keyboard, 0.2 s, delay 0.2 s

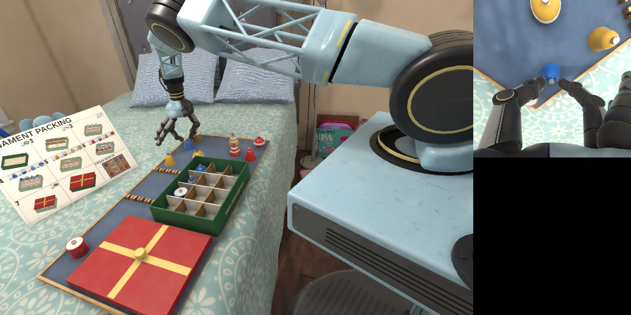R -289 492 996, -3 100 -2, -92 -3 -38, 23, tips 0 -24 176, 30 124 157, 0 22 178, -30 124 157. Base. Camera 570, -6 54 84, 99 12 0

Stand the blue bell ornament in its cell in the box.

> f1 x1
